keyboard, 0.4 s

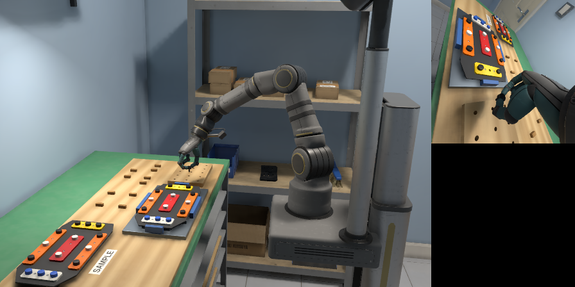R -88 533 1423, 0 100 0, -82 0 -58, 5, tips 15 26 90, 15 50 92, 5 38 53. Base. Camera 608, 0 30 96, 100 -1 0

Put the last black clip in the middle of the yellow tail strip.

> a22 f5 s63 x5
